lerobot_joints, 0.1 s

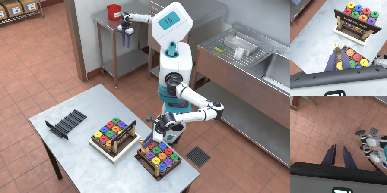R joints 114 67 -93 98 -78 107 -27, 429 -381 248, 0 0 -100, -87 50 0, 34. L joints 83 139 -73 115 111 -76 -25, 208 588 211, 43 -2 -90, -3 -100 0, 17. Torso joints 398. Base. Camera 203 1438 1406, 2 -72 -69, -100 -6 4
{"right_j1.pos": 113.6, "right_j2.pos": 67.2, "right_j3.pos": -93.5, "right_j4.pos": 98.3, "right_j5.pos": -77.9, "right_j6.pos": 106.7, "right_j7.pos": -27.3, "right_grip.pos": 27, "left_j1.pos": 83.2, "left_j2.pos": 139.0, "left_j3.pos": -73.2, "left_j4.pos": 114.7, "left_j5.pos": 110.7, "left_j6.pos": -75.6, "left_j7.pos": -24.9, "left_grip.pos": 13, "t1.pos": 398.1, "forward.pos": 0.0, "left.pos": 0.0, "turn_left.pos": 0.0}

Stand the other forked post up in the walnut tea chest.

{"right_j1.pos": 113.6, "right_j2.pos": 67.2, "right_j3.pos": -93.5, "right_j4.pos": 98.4, "right_j5.pos": -77.9, "right_j6.pos": 106.7, "right_j7.pos": -27.3, "right_grip.pos": 27, "left_j1.pos": 88.9, "left_j2.pos": 138.0, "left_j3.pos": -78.3, "left_j4.pos": 111.3, "left_j5.pos": 114.5, "left_j6.pos": -76.1, "left_j7.pos": -40.3, "left_grip.pos": 0, "t1.pos": 398.1, "forward.pos": 0.0, "left.pos": 0.0, "turn_left.pos": 0.0}
